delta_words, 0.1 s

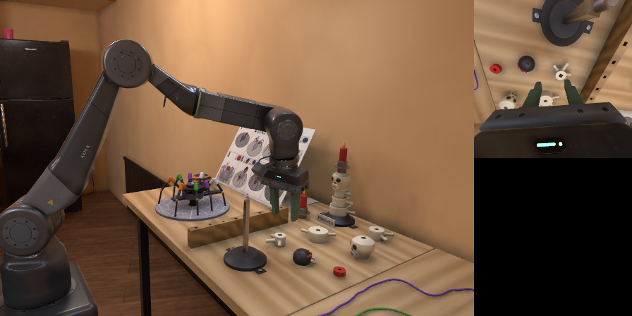R 126 324 838, 8 99 13, -75 -3 66, 46. Base. Camera 427, 0 22 98, 100 -2 0

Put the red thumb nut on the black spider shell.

R right 42 down 18 near 43 tipnear 3 cw 1 tipleft 1 B500500500
